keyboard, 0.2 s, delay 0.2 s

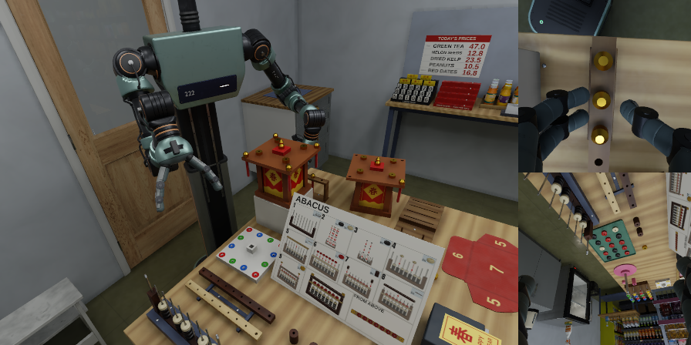R -205 397 576, 28 83 -49, 87 0 50, 126, tips 0 -75 146, 12 74 147, -12 74 147. L 152 647 1107, -15 98 12, 62 0 78, 28, tips 0 23 146, 12 -22 147, -12 -22 146. Base. Camera 795, -4 52 86, 100 8 0

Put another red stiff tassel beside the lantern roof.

L> f10 x13 thumb 0 -3 0 index 0 2 0 middle 0 2 0
